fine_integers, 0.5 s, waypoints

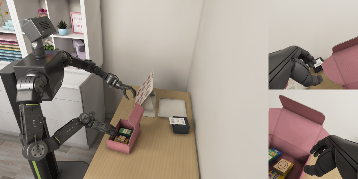R 456 -141 155, 40 24 -88, 89 -32 32, 32, tips 13 17 105, 17 62 105, 3 61 105, -10 61 102, -23 63 92. L 581 117 252, 38 -40 -83, -89 8 -45, 31, tips 13 -17 105, 17 -61 105, 3 -62 105, -11 -62 102, -23 -64 92. Base. Camera 542 -1030 979, 5 87 -50, 100 -4 3
45622,-14053,15454,24015,17969,7454,3204,1279,1678,10474,1729,6160,10545,317,6124,10538,-1012,6143,10215,-2314,6336,9206,58139,11673,25249,-19025,22790,-9012,3138,1295,-1741,10472,1749,-6120,10505,339,-6159,10526,-1056,-6226,10212,-2266,-6415,9192,0,0,0

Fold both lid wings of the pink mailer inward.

55104,-24963,23801,27772,17790,9508,3176,1292,1695,10459,1725,6170,10542,323,6117,10551,-1010,6177,10220,-2319,6362,9205,67176,12543,24439,-23420,26048,-8285,3166,1304,-1710,10476,1747,-6138,10508,336,-6128,10513,-1059,-6227,10209,-2273,-6400,9193,9,21,1
